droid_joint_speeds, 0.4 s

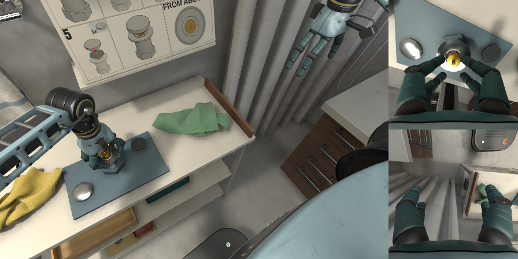R joints -40 84 66 112 -84 115 109, 348 -451 286, 0 0 -100, 0 100 0, 112, tips 19 -66 131, 19 66 131, -19 66 131, -19 -66 131. L joints 90 31 -102 85 -89 78 -20, 517 125 92, -1 0 -100, 27 -96 0, 28, tips 18 22 131, 19 -22 131, -19 -21 131, -19 22 131. Torso joints 657. Base. Camera 144 81 630, 47 -33 -82, -58 -82 0

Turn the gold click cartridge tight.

[0.00, 0.00, 0.00, 0.00, 0.00, 0.00, 0.00, 0.00, 0.000, 0.000, 0.000, 0.000, 0.000, 0.000, 0.000, 0.000, 0.000, 0.000, 0.000, 0.000, -0.04, -0.13, 0.04, -0.20, 0.00, 0.02, 2.10, 0.75, 0.000, 0.000, 0.000, 0.000, 0.000, 0.000, 0.000, 0.000, 0.000, 0.000, 0.000, 0.000, 0.000, 0.000, 0.000, 0.000]
